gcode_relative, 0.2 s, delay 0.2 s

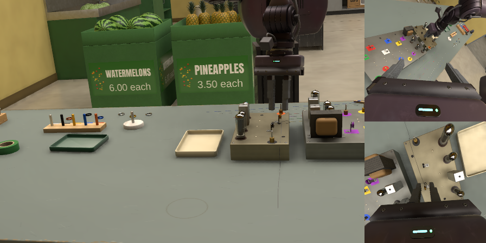R 618 -114 86, 22 -8 -97, -42 -91 -2, 21. L 517 208 266, 19 -79 -59, -77 -49 41, 110. Camera 1713 -299 422, -95 -5 -31, -2 100 -9

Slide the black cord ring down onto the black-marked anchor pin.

T1 G91 G1 X5.6 Y-2.6 Z-1.5 A1.4 B3.0 C-6.2 S0.0
